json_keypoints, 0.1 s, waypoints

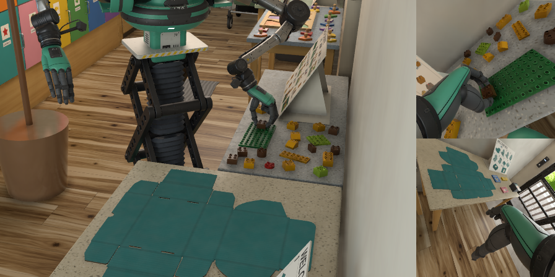R 328 -461 241, 0 0 -100, 100 0 0, 96, tips 15 -12 123, 21 106 124, 4 106 125, -13 107 122, -28 104 102. L 349 221 25, 1 0 -100, -67 -74 -1, 26, tips 15 -25 124, 23 -65 125, 6 -66 125, -10 -43 56, -22 -41 51. Base. Camera 1891 -763 843, -81 40 -44, 44 90 2
{"right": {"points": [327.9, -461.2, 360.7, 270.0, -461.1, 240.6, 386.0, -461.1, 240.7], "thumb": [14.9, -12.0, 123.1], "index": [21.1, 105.6, 124.2], "middle": [3.9, 106.3, 125.3], "ring": [-12.6, 106.7, 121.6], "little": [-28.2, 104.4, 102.2]}, "left": {"points": [347.3, 221.1, 144.6, 333.1, 204.3, 24.4, 364.0, 238.2, 24.8], "thumb": [14.5, -24.7, 124.0], "index": [23.3, -65.5, 124.9], "middle": [6.2, -65.6, 124.6], "ring": [-10.0, -43.0, 56.0], "little": [-22.0, -41.4, 50.9]}, "base": [0.0, 0.0, 0.000]}

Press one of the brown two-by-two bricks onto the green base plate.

{"right": {"points": [328.9, -460.6, 361.0, 270.9, -460.5, 241.0, 386.9, -460.5, 241.0]}, "left": {"points": [346.6, 221.3, 144.1, 332.4, 204.8, 23.9, 363.6, 238.9, 24.4], "thumb": [14.1, -23.8, 124.0], "index": [23.3, -66.5, 124.9], "middle": [6.2, -66.6, 124.6], "ring": [-10.2, -42.4, 55.8], "little": [-20.8, -39.7, 52.4]}, "base": [0.0, 0.1, -0.001]}
